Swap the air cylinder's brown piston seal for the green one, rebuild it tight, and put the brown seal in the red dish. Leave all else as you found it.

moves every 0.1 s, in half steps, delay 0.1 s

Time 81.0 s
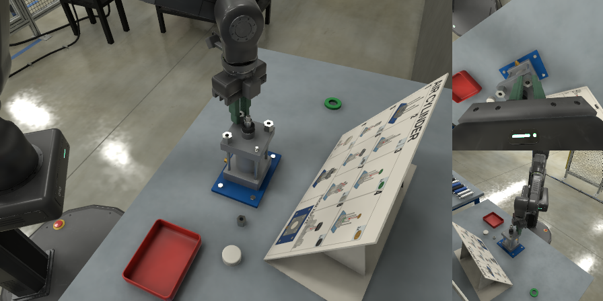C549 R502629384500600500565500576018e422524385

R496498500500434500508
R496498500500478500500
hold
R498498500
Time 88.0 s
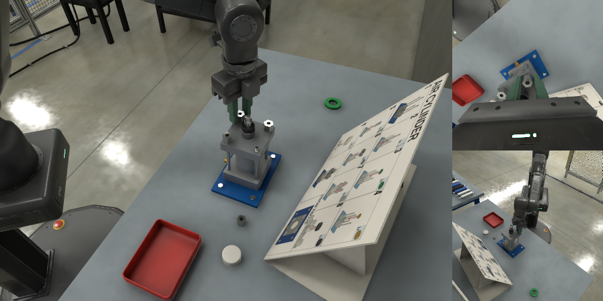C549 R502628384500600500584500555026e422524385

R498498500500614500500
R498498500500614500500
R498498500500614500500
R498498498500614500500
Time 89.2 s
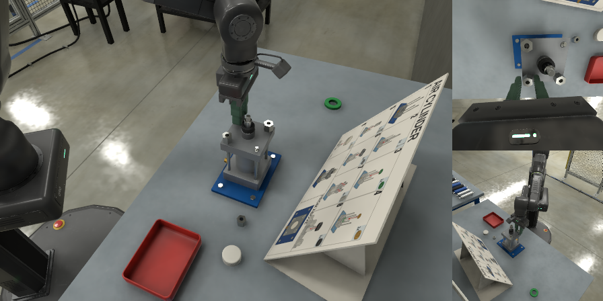C549 R502628384500600500454500411026e422524385

R498500500500614500500
R498498500500614500500
R498498500500614500500
R498498500500614498500
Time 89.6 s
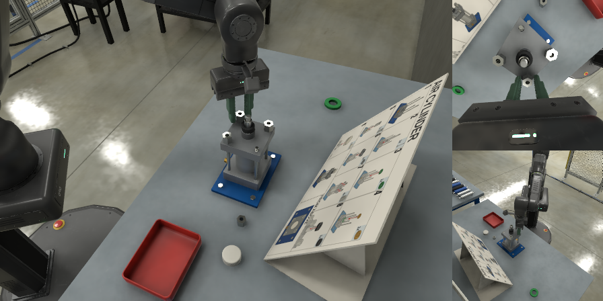C549 R502628384500600500402500478026e422524385

R498498500500614498500
R498498500500612500500
R498498500502606500474
R498500500500566500500
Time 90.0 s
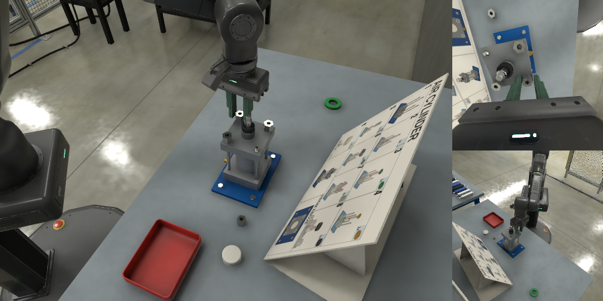C549 R502628384500600500420500559026e422524385

R498498498500522500500
hold
R498498500500492500500
R498498500500454500500
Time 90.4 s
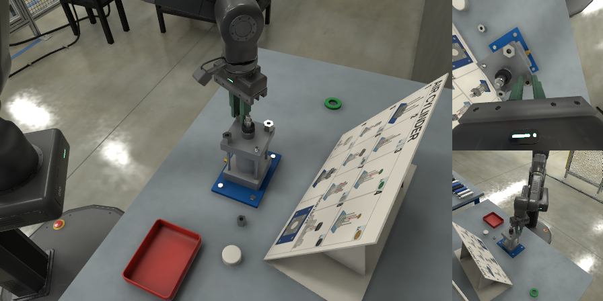C549 R502628384500600500432500573018e422524384

R498498500500412500500
R498498500500394500500
R498498500500392500500
R498498500500390500500
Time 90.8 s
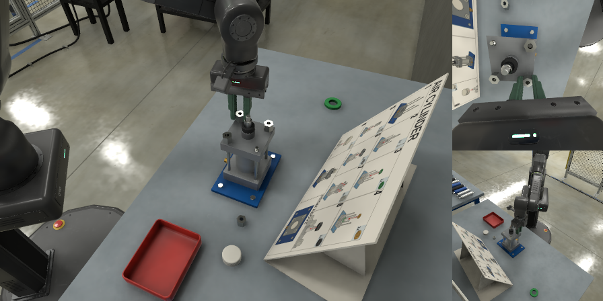C549 R502628384500600500402500517018e422524385

R498498500500390500500
R498498500500392500500
R498498500500392500500
R498498500500390500500
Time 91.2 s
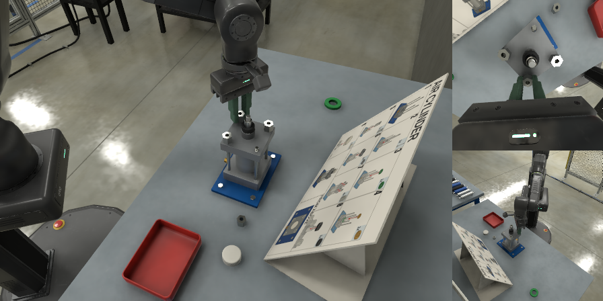C549 R502628384500600500421500439018e422524385

R498498500500390500500
R498498500500392500500
R498498500500392500500
R498498500500390500500
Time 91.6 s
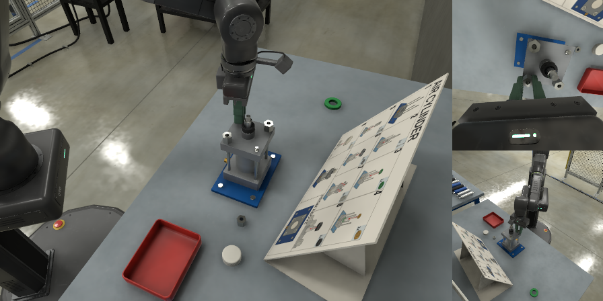C549 R502628384500600500492500400018e422524385

R498498500500390500500
R498498500500392500500
R498498500500392500500
R498498500500392500500
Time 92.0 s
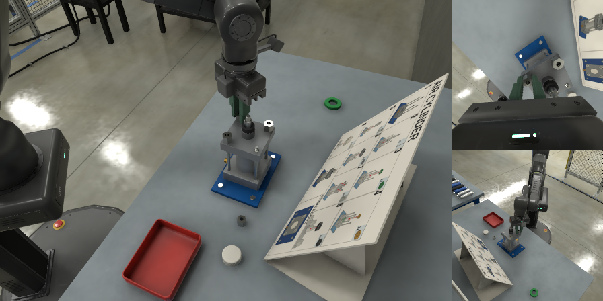C549 R502628384500600500569500427018e422524384

R498498500500390500500
R498498500500390500500
R498498500500392500500
R498498500500392500500
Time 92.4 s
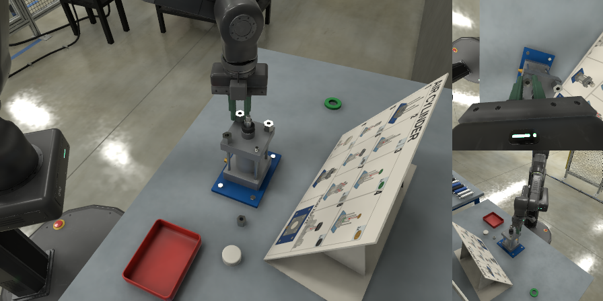C549 R502628384500600500600500503018e422524384

R498498500500398500500
R498496500500436500500
R498494500
R498494500
